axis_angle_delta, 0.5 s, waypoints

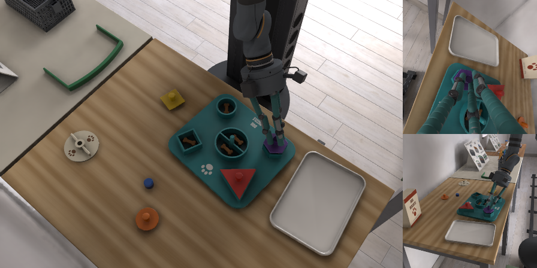R 413 360 75, 31 57 -76, 36 67 65, 20. Camera 894 525 996, -35 -31 -88, -63 78 -2

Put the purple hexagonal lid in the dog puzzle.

position: 0.0 0.0 -0.9; rotation: 0.67 -0.50 -0.55 0.1; gripper: 3.5
